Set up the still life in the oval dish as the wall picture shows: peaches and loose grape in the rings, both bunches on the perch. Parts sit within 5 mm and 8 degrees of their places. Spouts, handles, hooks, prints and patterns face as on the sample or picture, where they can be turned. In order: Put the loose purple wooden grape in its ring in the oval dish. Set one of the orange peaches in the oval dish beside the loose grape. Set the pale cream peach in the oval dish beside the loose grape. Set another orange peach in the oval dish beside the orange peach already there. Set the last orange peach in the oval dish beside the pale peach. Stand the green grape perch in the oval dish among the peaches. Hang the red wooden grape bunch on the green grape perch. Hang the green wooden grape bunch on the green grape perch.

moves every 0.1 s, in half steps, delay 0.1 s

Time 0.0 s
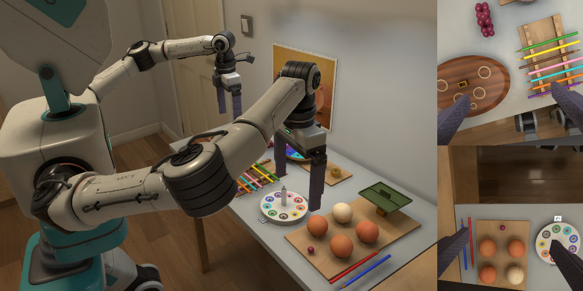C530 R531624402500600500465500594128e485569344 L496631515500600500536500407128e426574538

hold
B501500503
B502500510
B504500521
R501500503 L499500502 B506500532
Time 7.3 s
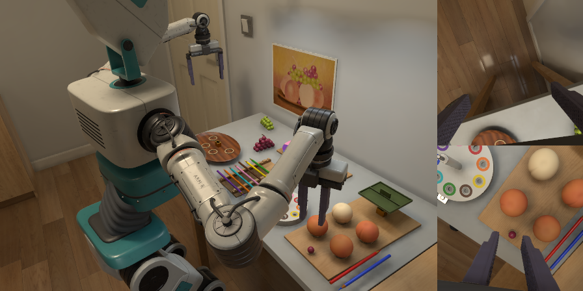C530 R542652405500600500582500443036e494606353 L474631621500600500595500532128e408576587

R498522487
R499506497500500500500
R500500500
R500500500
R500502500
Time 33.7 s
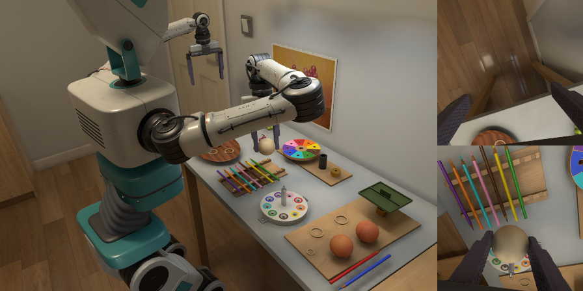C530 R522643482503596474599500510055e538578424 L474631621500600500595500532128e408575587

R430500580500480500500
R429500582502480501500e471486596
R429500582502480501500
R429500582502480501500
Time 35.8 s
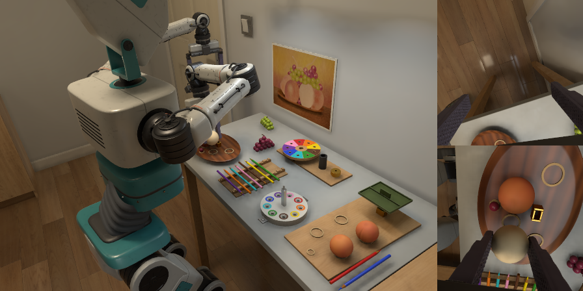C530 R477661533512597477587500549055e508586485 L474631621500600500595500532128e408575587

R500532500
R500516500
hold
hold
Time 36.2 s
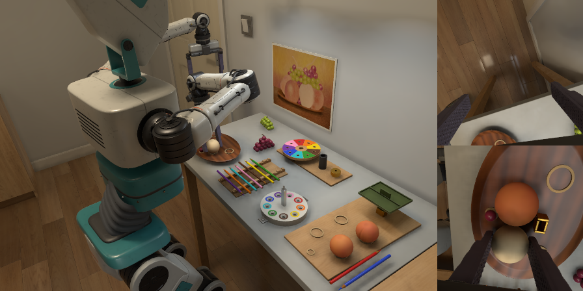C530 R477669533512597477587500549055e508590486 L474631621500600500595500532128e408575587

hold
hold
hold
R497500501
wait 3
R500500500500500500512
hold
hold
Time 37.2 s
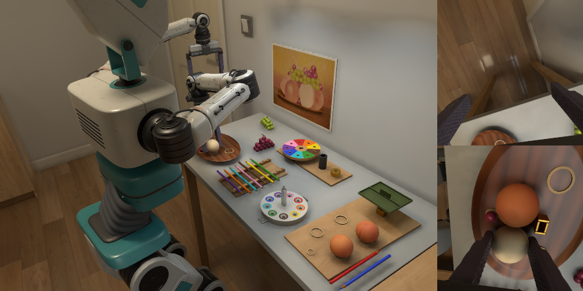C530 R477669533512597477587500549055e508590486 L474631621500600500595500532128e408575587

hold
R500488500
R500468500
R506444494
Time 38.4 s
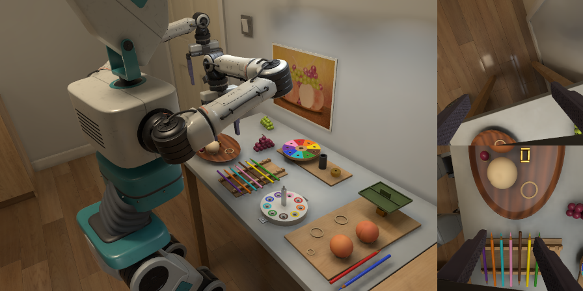C530 R494647512506599485594500534075e529577458 L474631621500600500595500532128e408575587

R567502416508520502500
R569502417508522502500
R570500415508522502500
R570500415508520502500
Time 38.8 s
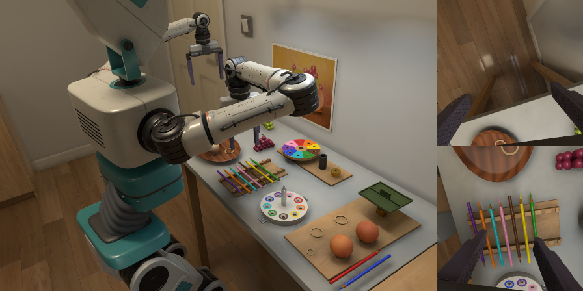C530 R509647494502600492598500519075e538579431 L474631621500600500595500532128e408575587

R569500417509520500500
R569500417509520500500e479518374
R569500417509520500500
R571500418510520499500
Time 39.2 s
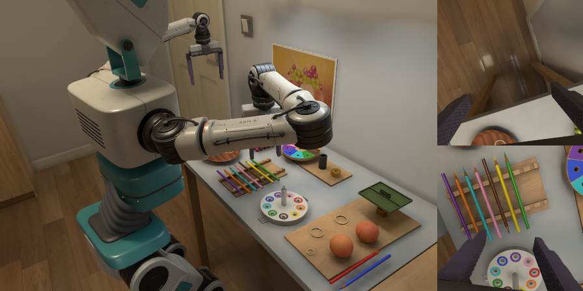C530 R524647475500600500600500503075e537584401 L474631621500600500595500532128e408575587

R572502416510520499500
R572500416508522498500
R571500418508522498500
R571500418508520498500
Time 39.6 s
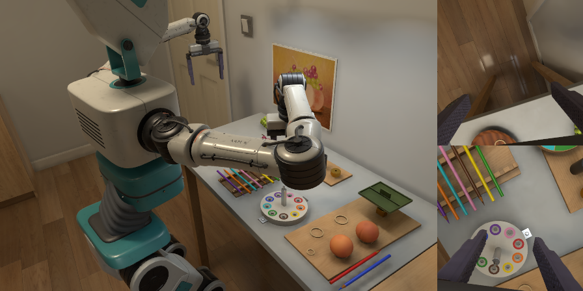C530 R540647457501600508599500487075e526590378 L474631621500600500595500532128e408575587

R572500416509520496500
R572500416509520496500
R572500416509520496500
R572500416509522496500
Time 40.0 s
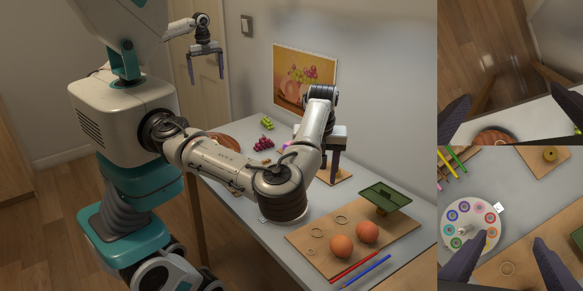C530 R557647436505599516596500471075e512596363 L474631621500600500595500532128e408575587

R572504416509522496500e467514477
R570510420507518495500e475514484
R569516422507514495500e483514490
R555524434504510497500e490504492
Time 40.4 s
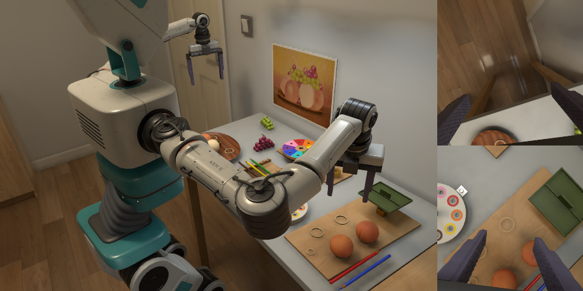C530 R571648420509597521591500458075e507598359 L474631621500600500595500532128e408575587

R535530458501506498500e495500497
R518526480
R507512492
R501504498
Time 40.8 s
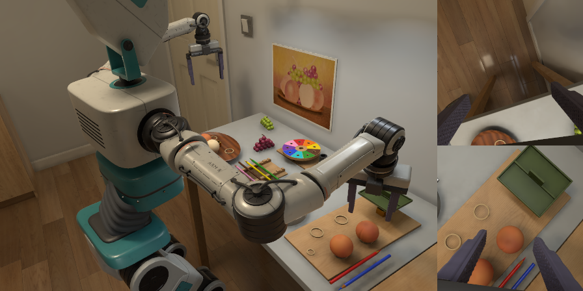C530 R579654410511597523589501454075e506599359 L474631621500600500595500532128e408575587

hold
hold
hold
R500512500
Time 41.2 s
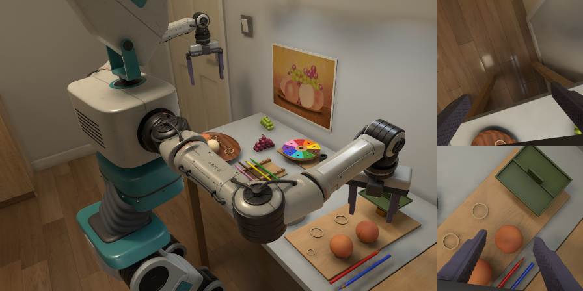C530 R579654410512597523589500454075e506599358 L474631621500600500595500532128e408575587

R500528500
R500546500
R500554500
R500550500
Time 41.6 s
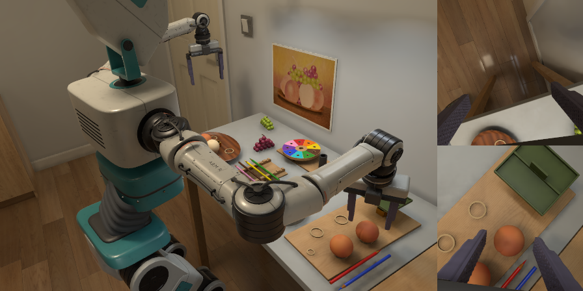C530 R579661410512597523589500454075e506599358 L474631621500600500595500532128e408575587

R500538500
R500528500
R498522499
R500510500
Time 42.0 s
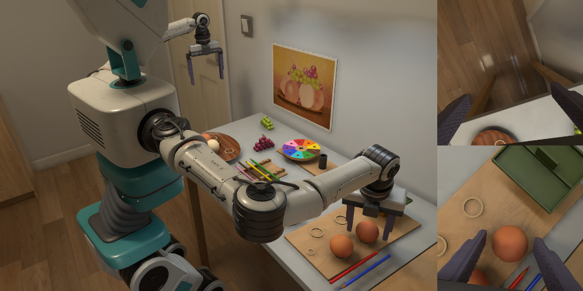C530 R579669410512597523589500454075e506599358 L474631621500600500595500532128e408575587

hold
hold
R500500500500500500469
hold
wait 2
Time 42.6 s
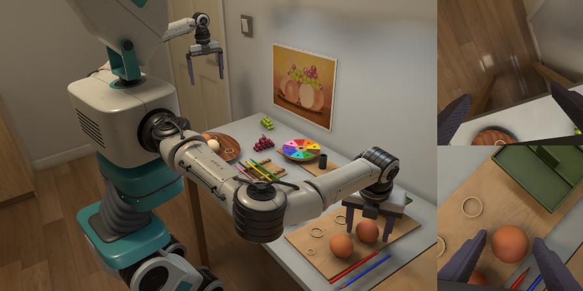C530 R579670410512597523589500454064e506598358 L474631621500600500595500532128e408575587

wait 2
R500498500
R500484500
R499464502
R497438505
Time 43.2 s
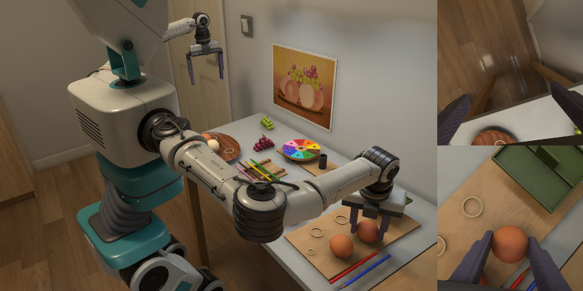C530 R579669410512597523589500454055e506598358 L474631621500600500595500532128e408575587

R494418510
R479416529500496500500
R465424551500494500500e509504509
R455442569500494500500
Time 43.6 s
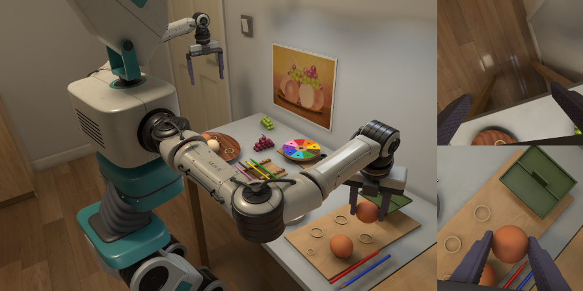C530 R577653413512597523589500455055e506598358 L474631621500600500595500532128e408575587

R447460578500492500500
R442478584499490502500
R440488588501490503500
R440496590502492501500
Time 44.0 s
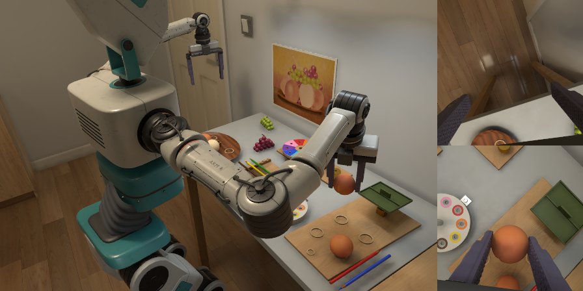C530 R566644429511597523591499460055e509597361 L474631621500600500595500532128e408575587

R440498590502492501500
R440500588502492501500
R440500588502490501500
R440500588502490501500
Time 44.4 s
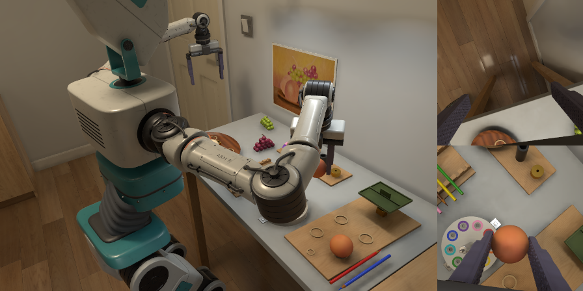C530 R553643449509597524594499465055e516595366 L474631621500600500595500532128e408575587

R441500589502492501500e543476554
R441500589500492500500
R441498589500492500500
R440500588502490501500
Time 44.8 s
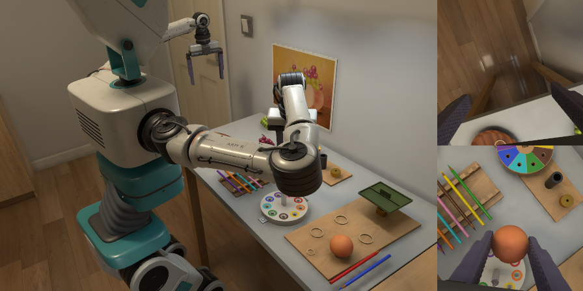C530 R540643469508597524596499471055e526590378 L474630621500600500595500532128e408575587

R440498588502490501500
R440500588502492501500e533472592
R441500589502492501500e527470595
R441498589502492501500
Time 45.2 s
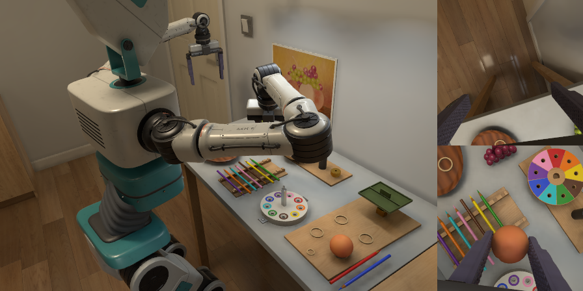C530 R527643488506597525598500478055e535584398 L474631621500600500595500532128e408575587

R440498588502492501500
R440500588503490499500
R440500588501490498500
R440500588500492500500e490484604
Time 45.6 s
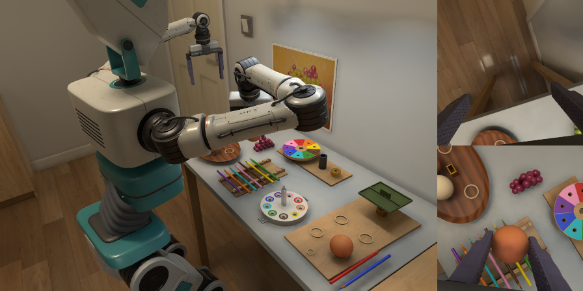C530 R514643507504597525599500484055e539580421 L474631621500600500595500532128e408575587

R440498588502492501500e482482598
R441498589502492501500
R442500587502492501500
R441502586503490499500
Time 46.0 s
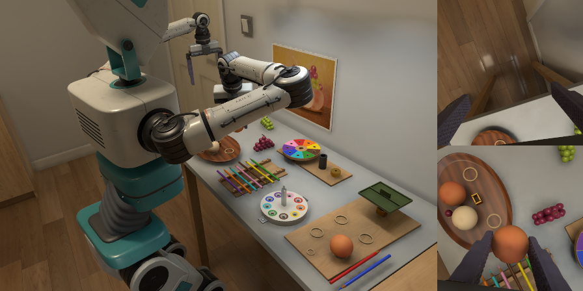C530 R500643527503597525600500491055e535576444 L474630621500600500595500532128e408575587

R440502588503490499500
R440506588502492501500
R442512587502492501500
R445522582503494499500
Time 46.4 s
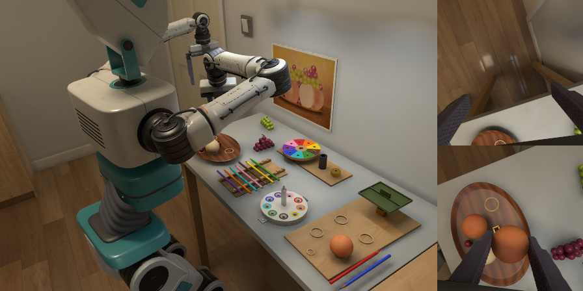C530 R487644546501597525600500497055e526577465 L474631621500600500595500532128e408575587

R453534572503496499500
R468540549
R486538524
R498524508
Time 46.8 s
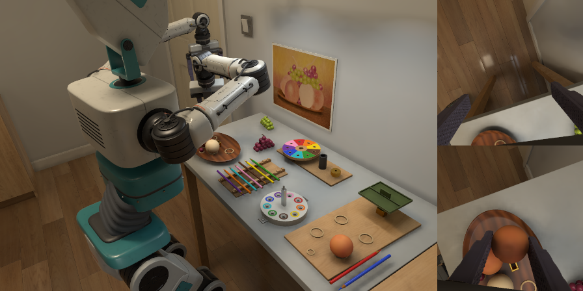C530 R477651561500597525600500501055e515582479 L474631621500600500595500532128e408575587

hold
hold
hold
R501520498
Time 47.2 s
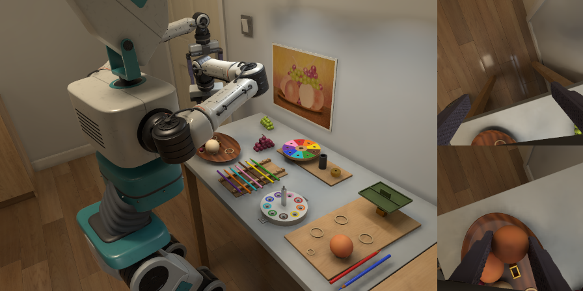C530 R476654562500596526600500501055e514584480 L474631621500600500595500532128e408575587

R501542498500498500500
R502558501
R502560501
R500548500
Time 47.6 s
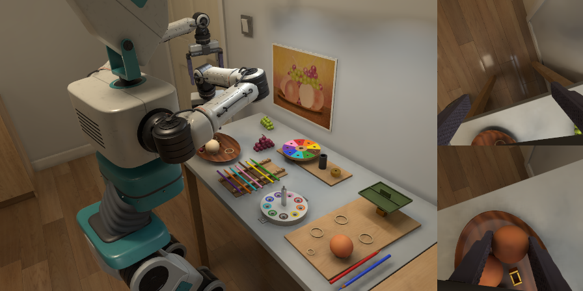C530 R477663562500597526600500502055e515588480 L474631621500600500595500532128e408575587

R498530499
R500514500
hold
hold
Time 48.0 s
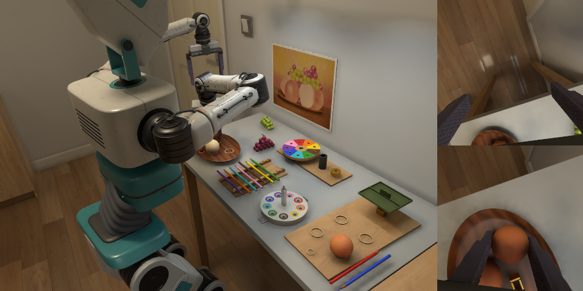C530 R477669562500596526600500501055e515592481 L474631621500600500595500532128e408575587

hold
R500500500500500500512
hold
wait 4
R500490500
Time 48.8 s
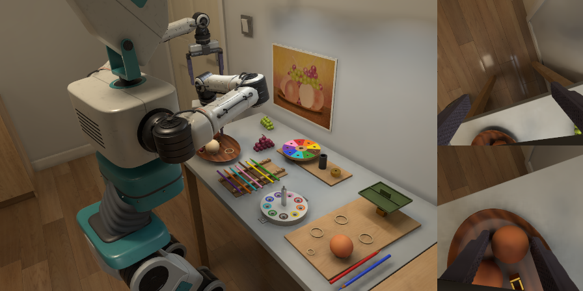C530 R477669562500596526600500501067e515592481 L474631621500600500595500532128e408575587

R500470500
R504446493
R510424483498502499500
R520422461497506501500
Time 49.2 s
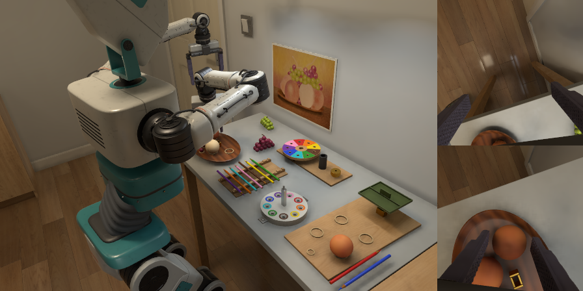C530 R477663562500596526600500501067e515588480 L474631621500600500595500532128e408575587

R533438436497512501500
R545460415496516500508e549464433
R548476405495516502500e548470426
R549488404493518501500
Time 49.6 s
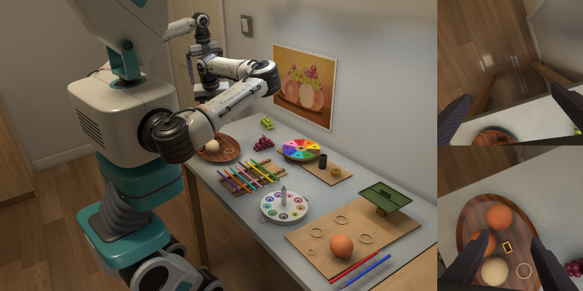C530 R484649549502597525600500494067e523579469 L474631621500600500595500532128e408575587

R550496402493518501500
R550500402493518501500
R553502401493520501500
R553504401495520502500
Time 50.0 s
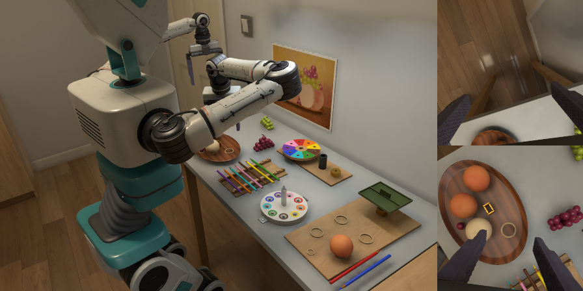C530 R494647528504598521598500481075e533576451 L474631621500600500595500532128e408575587

R550504402495518502500
R550502402492518502500
R550502402492520502500e510504400
R551502400495520502500e500506397
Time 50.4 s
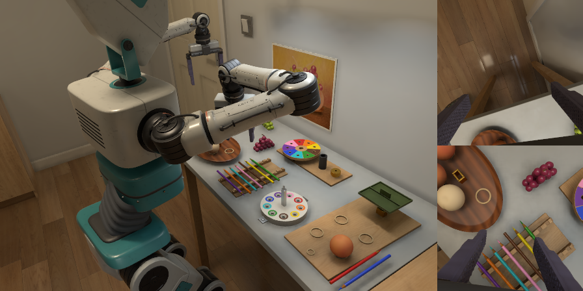C530 R505647506506598517594500467075e538578430 L474631621500600500595500532128e408575587

R550500402495518502500e494512396
R548502401494518503500e486516398
R550502402494518503500
R549500404495518502500
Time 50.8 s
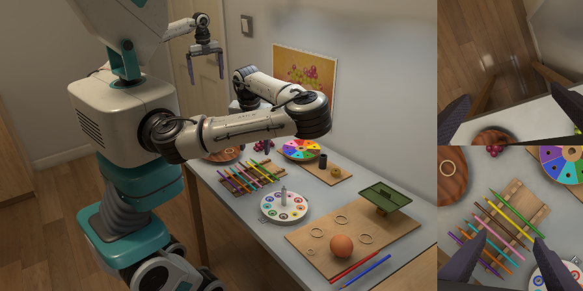C530 R516647485506599513589500454075e537580405 L474631621500600500595500532128e408575587

R549500404493518501500
R549500404495518502500
R550500402494520503500
R550500402494520503500
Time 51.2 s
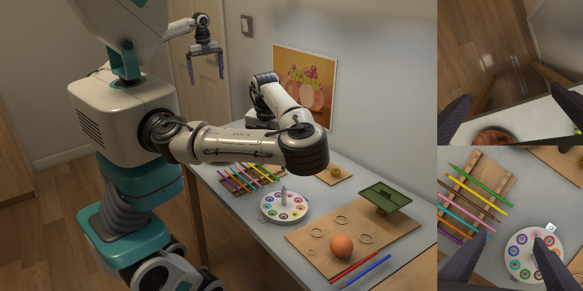C530 R527647464506599509581501442075e529587383 L474631621500600500595500532128e408575587

R549500404495518502500
R549502404495518502500
R549502404495518502500
R549500404494518503500
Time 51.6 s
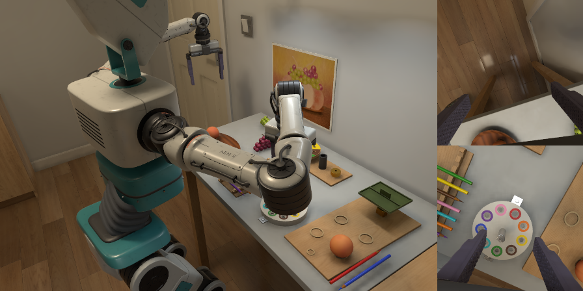C530 R537648442504600505572501431075e517594367 L474631621500600500595500532128e408575587

R549500404495518504500e456526468
R549502404496518503500e459526470
R549504404496518503500e468520480
R548508405496516503500
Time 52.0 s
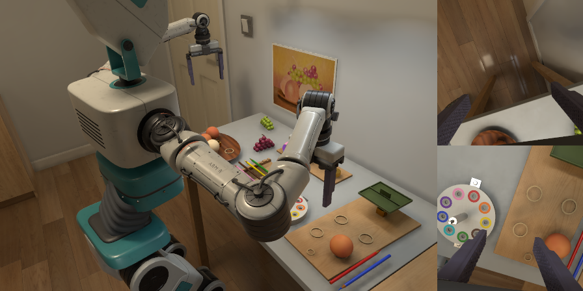C530 R548648421501600502562501422075e507600359 L474631621500600500595500532128e408575587

R547516412497514501500
R538522427496508500500
R527526451
R514524476498502499500
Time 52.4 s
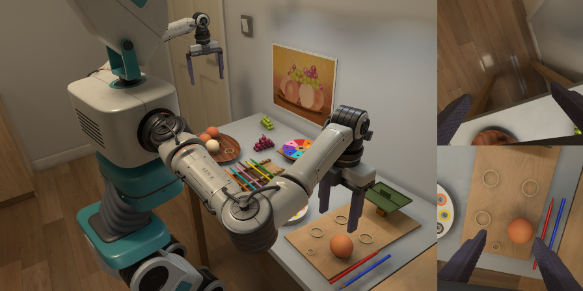C530 R557651402499600501554501416075e501602355 L474630621500600500595500532128e408575587

R505512491
hold
hold
hold
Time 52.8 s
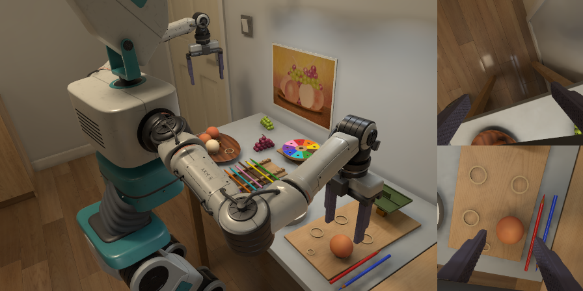C530 R559654398500600500553500415075e500602355 L474631621500600500595500532128e408575587

hold
R502512501
R502528501
R500546500e493506496
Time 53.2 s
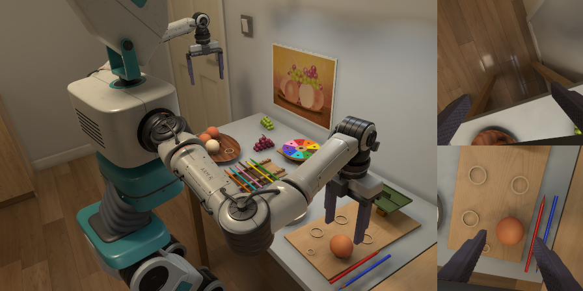C530 R559656399500600500553500415075e500602355 L474631621500600500595500532128e408575587

R500554500e491506495
R500550500e496508500
R500538500e495500497
R500528500e498498499
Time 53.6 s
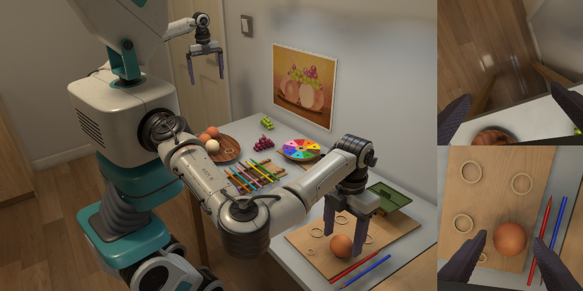C530 R559666399500600500553500415075e499603354 L474630621500600500595500532128e408575587

R499522502
R502510501
hold
hold
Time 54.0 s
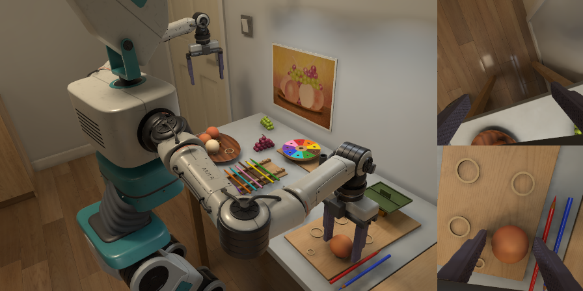C530 R559670399500600500553500415075e499603354 L474631621500600500595500532128e408575587

hold
R500500500500500500469
hold
hold
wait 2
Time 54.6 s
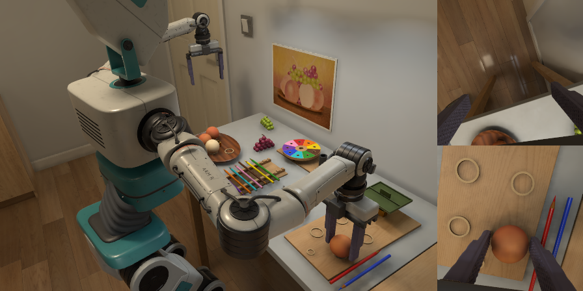C530 R559670398500600500553500415055e499603354 L474631621500600500595500532128e408575587

hold
R500490500
R500474500
R498452503500498500500
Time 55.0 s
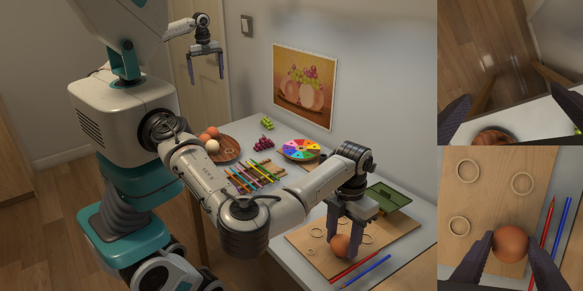C530 R559669398500600500553500415055e499603354 L474631621500600500595500532128e408575587

R496428507500496500500
R489416524500490500500
R478418547500480500500
R467434567499470502500e533492519
